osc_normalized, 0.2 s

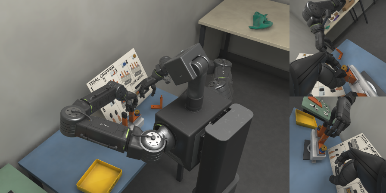R 455 -157 946, 0 0 -100, 58 82 0, 34, tips 13 16 104, 20 63 105, 5 63 105, -9 34 56, -18 33 50. L 429 -14 965, 0 0 -100, -17 99 0, 28, tips 13 -19 104, 20 -60 105, 5 -60 105, -9 -34 55, -18 -33 50. Base. Camera -456 753 2035, 55 -53 -65, -70 -71 -1

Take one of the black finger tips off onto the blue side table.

[0.000, 0.000, 0.000, 0.000, 0.000, 0.000, 0.15, 0.000, 0.000, 0.000, 0.000, 0.000, 0.000, 0.000, 0.000, 0.000, 0.000, 0.000, 0.000, 0.000, 0.000, 0.000, 0.000, 0.000, 0.000, 0.000, 0.000, 0.000, 0.33, 0.005, -0.007, -0.002, 0.000, 0.000, 0.000, 0.000, 0.010, 0.000, 0.000, 0.000, 0.000, 0.000, 0.000, 0.000, 0.000, 0.000, 0.000]
